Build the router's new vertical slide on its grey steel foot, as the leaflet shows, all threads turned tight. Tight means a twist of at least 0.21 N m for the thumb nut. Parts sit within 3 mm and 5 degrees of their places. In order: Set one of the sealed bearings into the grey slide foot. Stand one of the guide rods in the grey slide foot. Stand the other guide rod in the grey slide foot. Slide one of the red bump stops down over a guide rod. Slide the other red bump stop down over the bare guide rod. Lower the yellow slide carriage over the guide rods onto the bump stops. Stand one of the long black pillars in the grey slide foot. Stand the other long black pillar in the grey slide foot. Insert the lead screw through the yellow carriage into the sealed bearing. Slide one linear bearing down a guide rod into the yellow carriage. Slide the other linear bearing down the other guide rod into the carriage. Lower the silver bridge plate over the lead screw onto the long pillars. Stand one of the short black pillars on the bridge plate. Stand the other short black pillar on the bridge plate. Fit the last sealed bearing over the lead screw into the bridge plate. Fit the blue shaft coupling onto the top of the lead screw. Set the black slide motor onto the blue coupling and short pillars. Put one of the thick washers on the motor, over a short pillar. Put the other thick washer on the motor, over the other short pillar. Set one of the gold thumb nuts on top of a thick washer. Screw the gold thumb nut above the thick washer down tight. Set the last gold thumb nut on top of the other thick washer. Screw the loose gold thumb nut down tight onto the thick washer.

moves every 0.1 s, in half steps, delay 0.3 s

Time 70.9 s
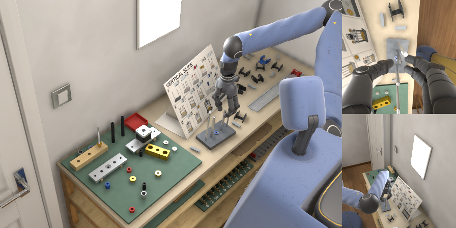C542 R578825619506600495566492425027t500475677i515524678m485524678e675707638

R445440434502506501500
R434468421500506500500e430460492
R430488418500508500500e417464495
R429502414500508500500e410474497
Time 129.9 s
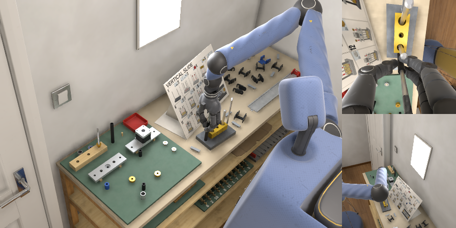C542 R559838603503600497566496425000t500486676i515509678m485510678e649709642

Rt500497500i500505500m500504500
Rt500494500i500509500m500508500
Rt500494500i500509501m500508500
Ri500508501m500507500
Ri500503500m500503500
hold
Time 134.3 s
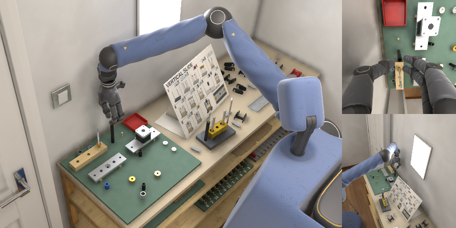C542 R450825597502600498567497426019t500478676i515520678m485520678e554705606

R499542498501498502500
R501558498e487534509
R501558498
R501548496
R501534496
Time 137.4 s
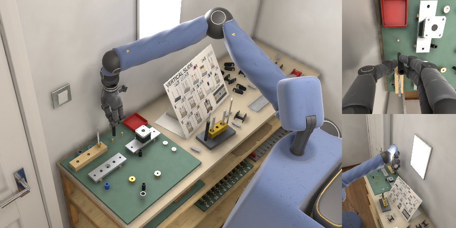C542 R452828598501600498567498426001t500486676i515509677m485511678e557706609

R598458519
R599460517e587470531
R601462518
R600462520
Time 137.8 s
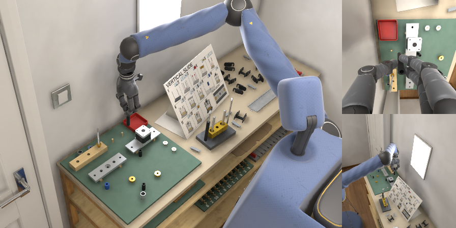C542 R470815602501600499567499426001t500486676i515509677m485511678e575696617

R600462520
R600462520499502498500
R600462520e593482516
R600462520
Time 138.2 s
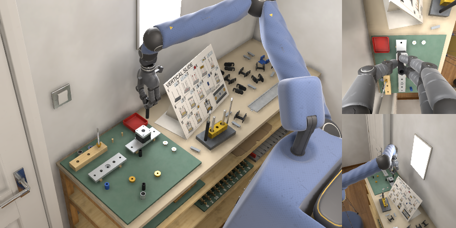C542 R492807606500600499567499426001t500486676i515509677m485511678e597689624

R598462519
R600464520
R602466520e597494507
R602470520e598496503
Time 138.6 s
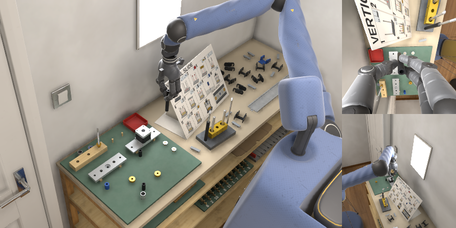C542 R513799611501600498567498425001t500486676i515509677m485511678e619685628

R602474520e598504503
R604478521e600514503
R606482521e601520501
R606486521e601526499
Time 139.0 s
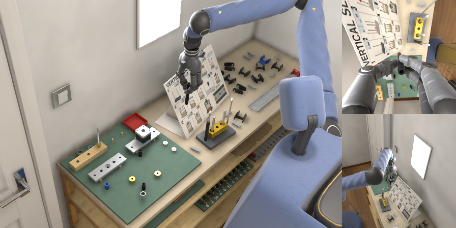C542 R535792616501600498567498425001t500486676i515509677m485511678e642684629

R604488521e600530497
R604492521501502496500e598536496
R600494520e593536493
R591498517e586524485
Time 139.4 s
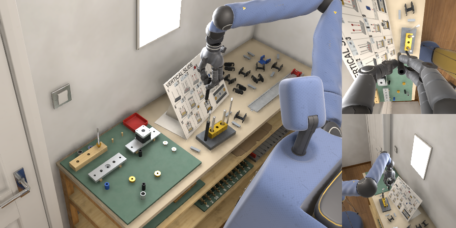C542 R558789621501600498567498426001t500486676i515509677m485511678e666688629

R569498512e565508482
R546498508e541500484
R520496501e518500492
Re507502498
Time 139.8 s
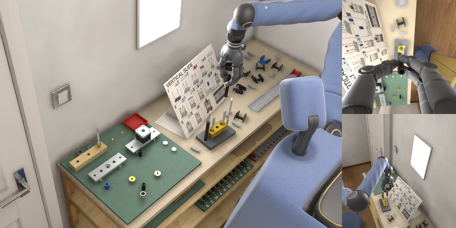C542 R579788626501600498566498425001t500486676i515509677m485511678e687694627

R501498498
hold
hold
R501500496498500499500
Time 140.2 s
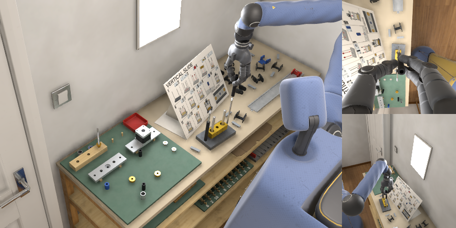C542 R585788627502600498566497425001t500486676i515509677m485511678e692694625

R501504498
R499508498
R499508498498500501500
R501506498
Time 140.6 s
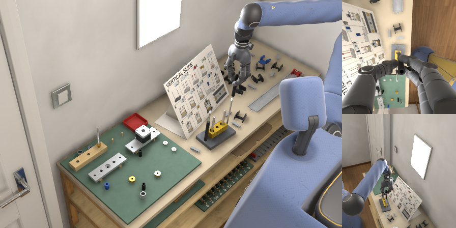C542 R586788627502600497566496425001t500486676i515509677m485511678e692694625

R501504498
R499504496
R499506496
R499496496
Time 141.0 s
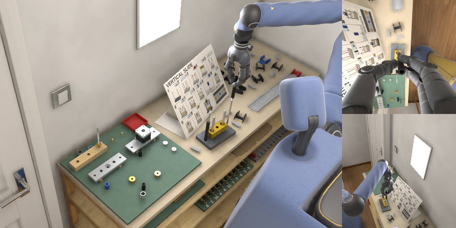C542 R586790627502600495566495425001t500486676i515509677m485511678e692696626

hold
hold
hold
hold
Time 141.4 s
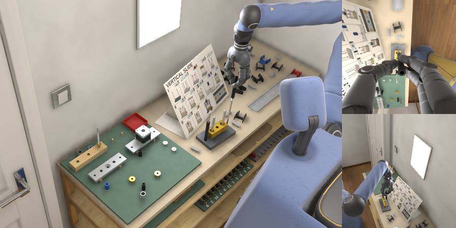C542 R586791627502600495566495425000t500487676i515508677m485510678e692696626

hold
R501490496
R501486496
R501484496
R501484496
hold
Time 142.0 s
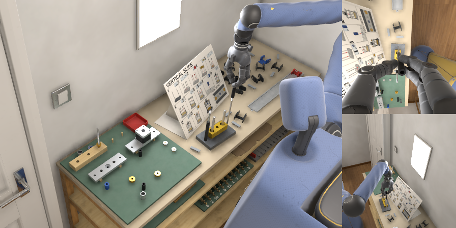C542 R586790627502600496566495425000t500487676i515508677m485510678e692696626

hold
hold
hold
hold
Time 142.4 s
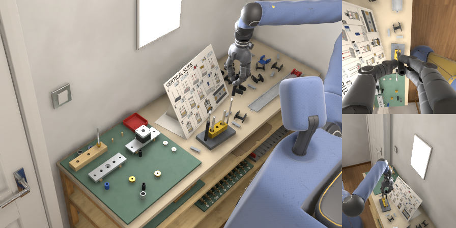C542 R586788627502600496566496425000t500487676i515508677m485510678e693695625

R499500496
R499504498
R499508498498500501500
R499508498
R501506498e504506501
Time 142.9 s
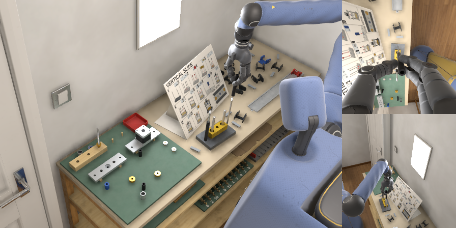C542 R586788627502600496566496425000t500487676i515508677m485510678e693695625

R501504498
R499504496
R499506496
R499506496
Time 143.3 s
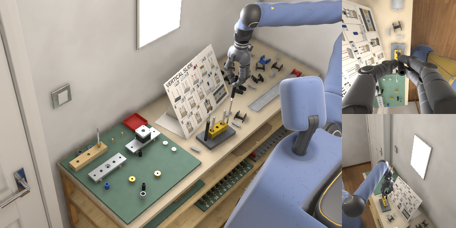C542 R586791628501600494566495425000t500487676i515508677m485510678e693696626

R501506498
hold
R499498496
hold
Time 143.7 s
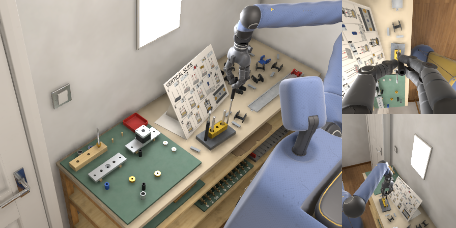C542 R585793627501600494566495425000t500487676i515508677m485510678e693697626

hold
R501516496
R501536498
R501550498e500526515
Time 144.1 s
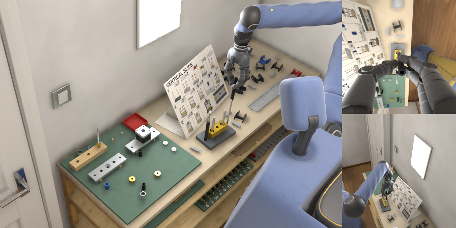C542 R585793627501600494566495425000t500487676i515508677m485510678e693697626

R501554498e503526513
R499556496e500530515
R499554496e500532516
R499554498e498530516
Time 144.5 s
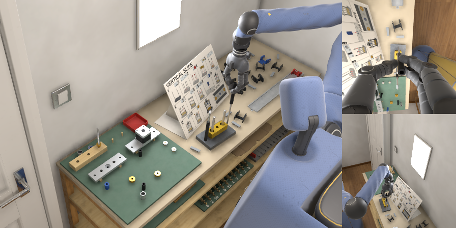C542 R585802628501600494566495425000t500487676i515508677m485510678e692700628

R501556498e498530514
R501556498e498532514
R501556498e498530514
R499556498
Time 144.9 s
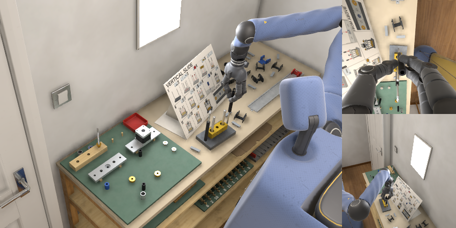C542 R585815627502600494566495425000t500487676i515509677m485510678e690705631

R499554498e499544518
R499552498e503558521
R501548498
R501536498
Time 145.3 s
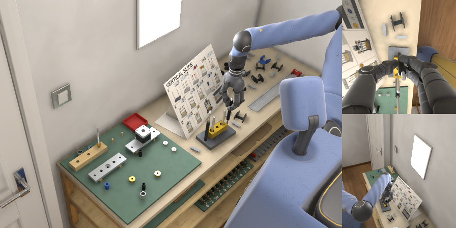C542 R585827627502600494566495425000t500487676i515509677m485511678e688710635

R499522498
R499510498
hold
hold
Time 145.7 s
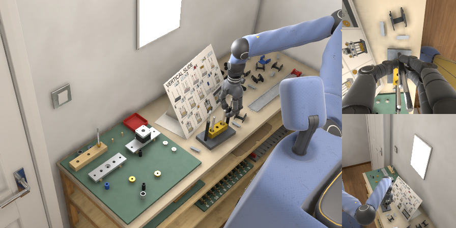C542 R586837627502600494566495425000t500487676i515509677m485511678e687718638

hold
Rt500501499i500500499m500498499
Rt500496500i500505500m500504499
Rt500493501i500509501m500507500
Rt500493501i500509501m500507500
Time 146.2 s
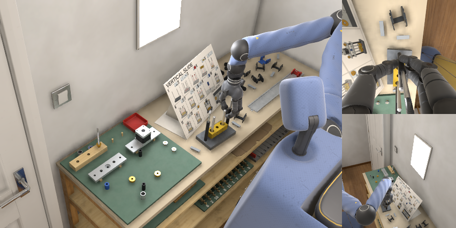C542 R586838627501600494566495425000t500487676i515509677m485511678e687719638

Ri500508501m500506500
Rt500498500i500504500
Ri500501500m500501500
Ri500499500
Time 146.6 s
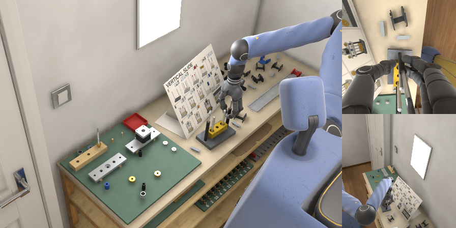C542 R585838628501600494566495425014t500481677i515517678m485517678e687719638

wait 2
R501476498t500499500i500501500m500501500
R501452498i500501500
R501424496e514478485
R502406494e520466480
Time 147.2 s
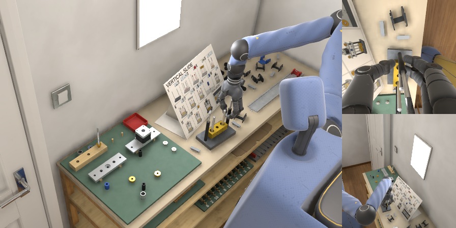C542 R586838628501600494566495425017t500480676i515519678m485519678e687719638

R499392496e516462479
R497390495e509462480
R484392492e492454482
R464400487e469446486
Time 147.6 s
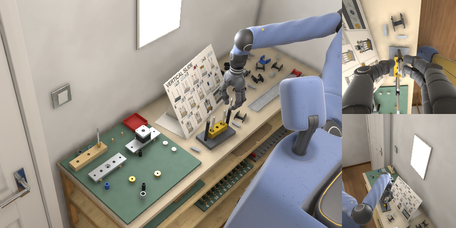C542 R586821627501600495566496425019t500479676i515520678m485520678e691714635

R438422478e442438491
R415446470
R401472466501500498500
R397490465e396460504
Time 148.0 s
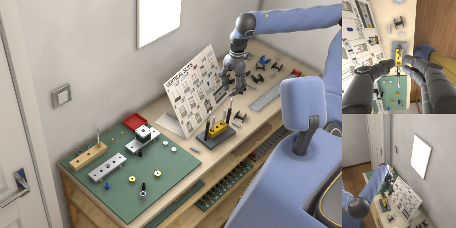C542 R580799626501600495566496425019t500479676i515520678m485520678e689703631

R397500465500500500500e398470503
R399504466e398478503
R397506465e396486502
R396508465501500502500e397490500
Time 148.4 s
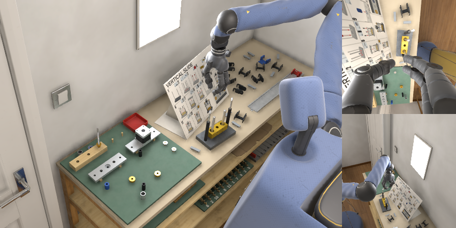C542 R559795619503600495566495425019t500479676i515520678m485520678e668690631

R397512465e396496496
R397514465e396500494
R397516465501500502500e395504491
R397516465e396506488
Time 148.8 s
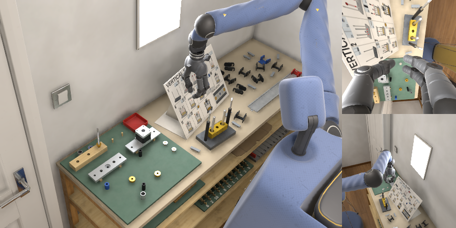C542 R537797612503600496566495425019t500479676i515520678m485520678e643685630

R399518466502500501500
R399520466
R397520465
R399518468e401516474
